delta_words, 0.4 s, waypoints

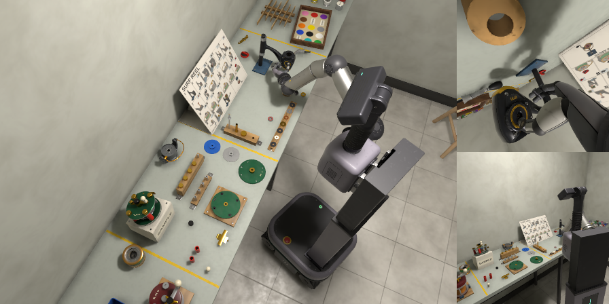R 283 1402 1315, 43 0 90, -82 42 39, 43, tips 11 16 104, 20 72 105, 6 72 105, -8 34 55. Base. Camera 1515, 0 87 50, 100 0 0

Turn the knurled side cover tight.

R left 15 down 31 away 11 tipaway 0 open 11t501489501i500500500m500500500r500500500 B500500500
